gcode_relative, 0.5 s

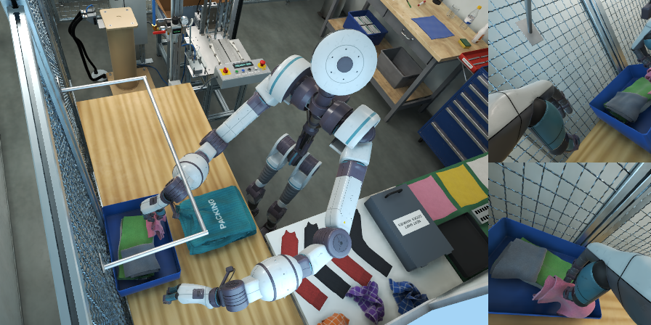R 782 -201 181, -8 9 -99, 71 -69 -12, 5, tips 20 43 154, 30 69 155, 6 69 156. L 944 145 272, 24 -25 -94, -65 68 -34, 51, tips 21 -23 153, 30 -94 154, 6 -93 154. Base. Camera 1167 328 1669, -51 -26 -82, -68 71 19

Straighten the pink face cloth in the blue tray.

T1 G91 G1 X7.7 Y-5.5 Z-22.2 A3.0 B2.8 C-0.6 S0.0
T2 G91 G1 X0.0 Y0.0 Z0.0 A0.0 B0.0 C0.0 S51.0
